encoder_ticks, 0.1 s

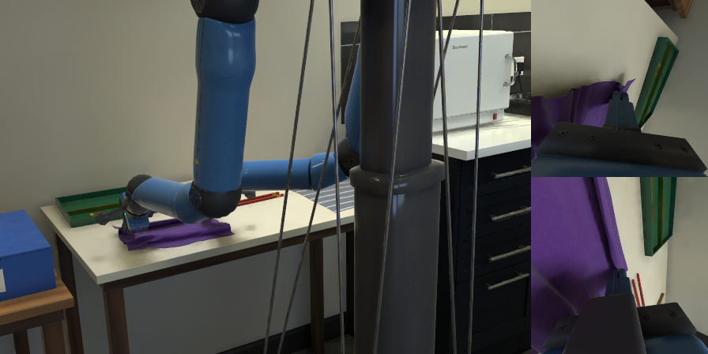R joints -31 5 81 -43 -54 -28, 573 -60 25, 75 -19 -63, 61 -16 77, 2. L joints -4 5 81 14 -36 -108, 627 150 25, 75 -19 -63, 61 -15 78, 2. Torso joints 722. Base. Camera -798 895 568, 73 -63 -26, -66 -75 -4
1692,2104,2965,1555,1434,1728,2,2008,2102,2968,2210,1637,816,2,722,0,0,2048

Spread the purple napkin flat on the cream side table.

1697,2108,2957,1560,1439,1726,0,2007,2109,2959,2207,1636,818,3,722,0,0,2048
